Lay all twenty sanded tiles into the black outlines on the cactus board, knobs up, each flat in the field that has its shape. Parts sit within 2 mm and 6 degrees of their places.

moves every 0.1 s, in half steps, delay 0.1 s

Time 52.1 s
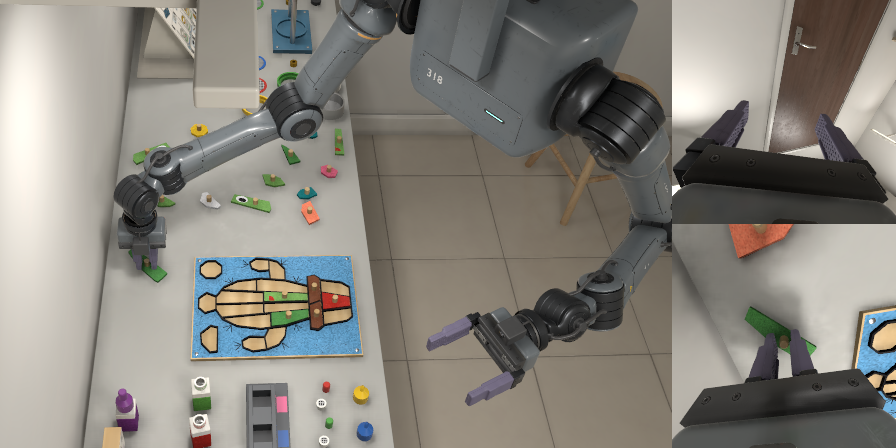C549 R426863532500600500600500508020e502782571 L563766414413503451549500413094e672777503

R501500498500500500479
hold
hold
hold
hold
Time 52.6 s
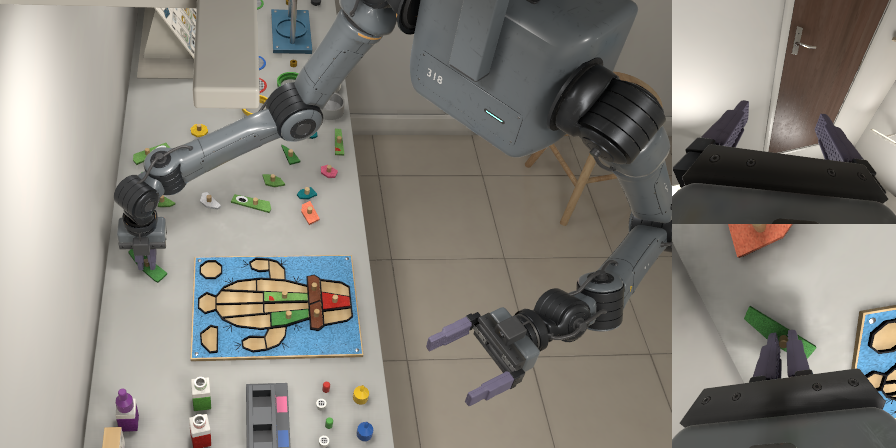C549 R426863532500600500600500508010e502782571 L563766414413503451549500413094e672777503

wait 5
R502500501
hold
hold
hold
R500474500
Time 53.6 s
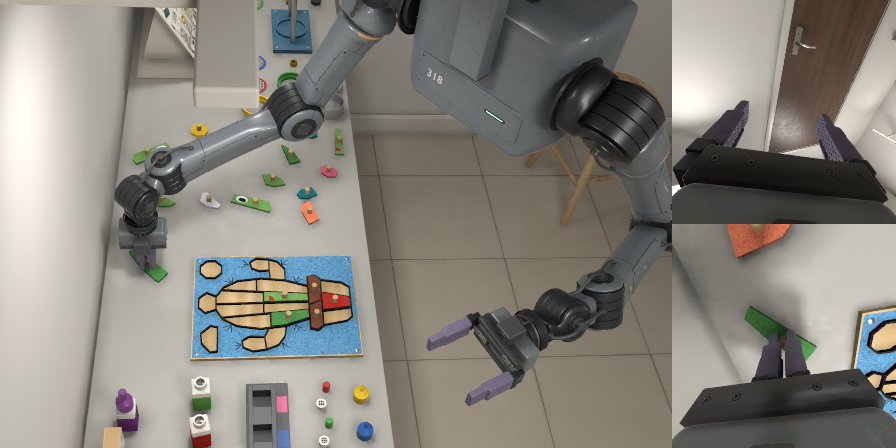C549 R427863532500600500600500508010e502782571 L563766414413503451549500413094e672777503

R500450500
R507450499500508500500
R519460497500518500500
R537468494500534500500
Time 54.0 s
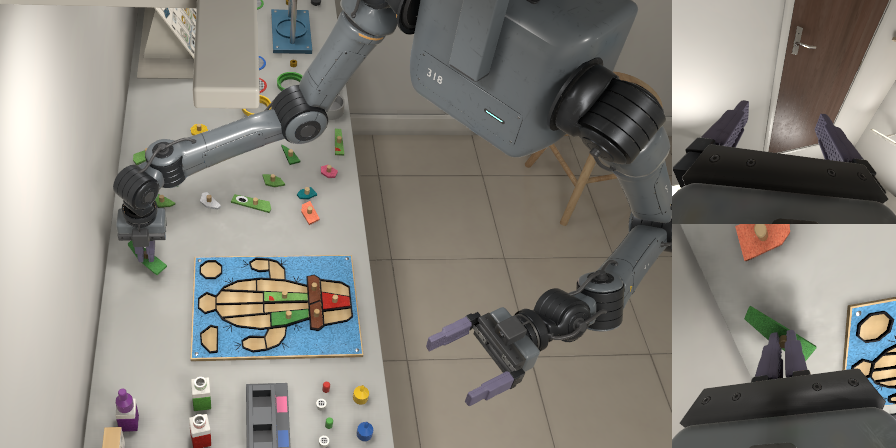C549 R428854531500600500600500504010e507784570 L563766414413503451549500413094e672777503

R551476494501550498500
R564488493501560498500
R570496489500568500500
R575502489500572500500
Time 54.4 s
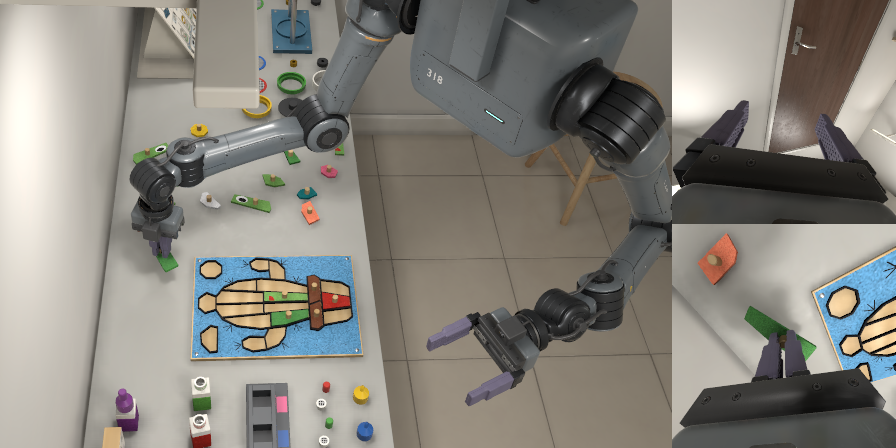C549 R439849530500600500594500465010e522789571 L563766414413503451549500413094e672777503

R575502489501572498500
R573500488500572500500
R572500490502570501500
R574502491501570498500
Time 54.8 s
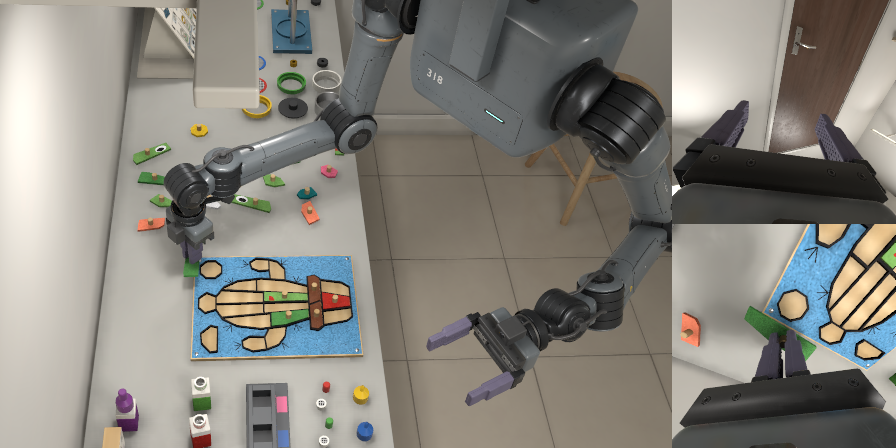C549 R456849527500600500561500421010e534791576 L563766414413503451549500413094e672777503

R572500490500572500500
R573500488500572500500
R575500489500572500500
R572500490500572500500
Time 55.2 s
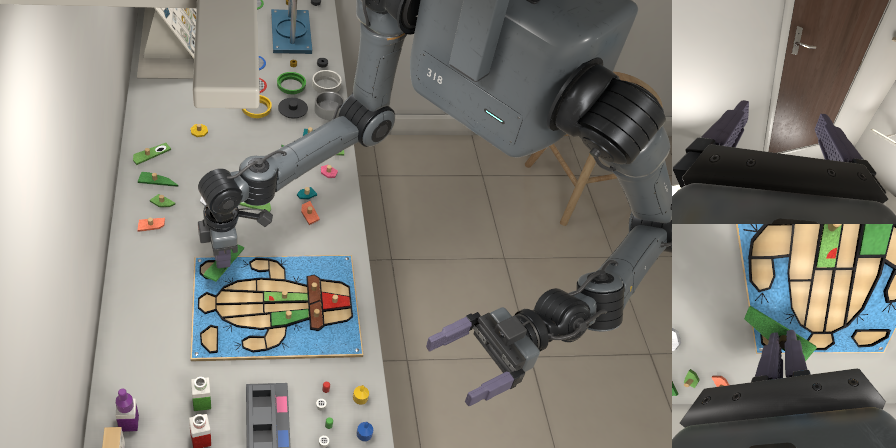C549 R472850525500600500511500401010e542791583 L563766414413503451549500413094e672777503

R572500490501572498500
R572500490501572498500
R572502490500570500500
R565504491500562500500
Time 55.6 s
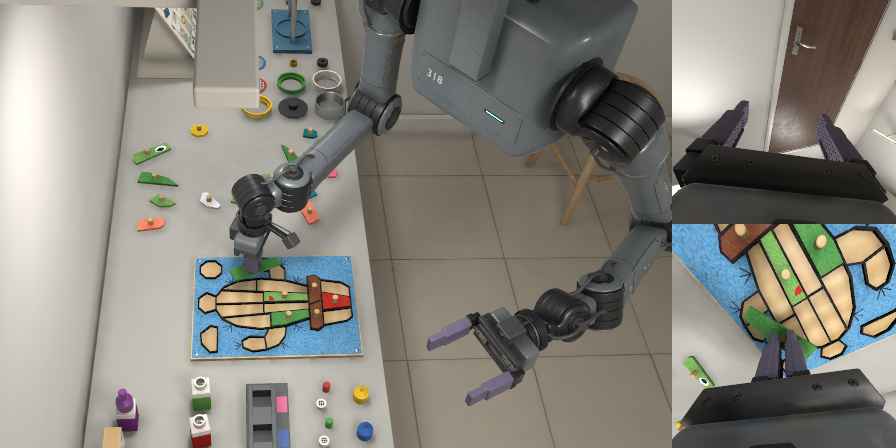C549 R486849523500600500464500407010e544791589 L563766414413503451549500413094e672777503

R553508493500552500500
R534512493500536500500
R519516495500520500500
R508530497
